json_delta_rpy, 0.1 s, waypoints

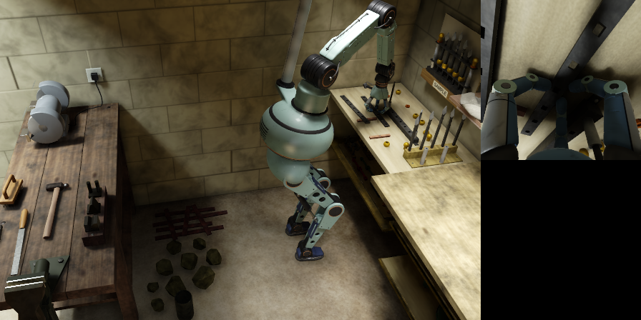R 402 222 700, 0 0 -100, 100 0 0, 29, tips 0 -25 134, 18 12 133, -18 12 133. Base. Camera -709 -1613 1963, 16 77 -62, 98 -20 0

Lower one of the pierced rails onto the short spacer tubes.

{"arm": {"position": {"x": -0.6, "y": -0.2, "z": -4.3}, "rotation": {"roll": 0.0, "pitch": 0.1, "yaw": -0.5}, "grip": 0.08, "thumb": {"thumb_x": 0.0, "thumb_y": 0.7, "thumb_z": -0.9}, "index": {"index_x": -7.4, "index_y": -6.0, "index_z": -1.4}, "middle": {"middle_x": -0.6, "middle_y": -1.2, "middle_z": -1.1}}, "base": {"forward": 0.5, "left": 0.6, "turn_left": 0.0}}
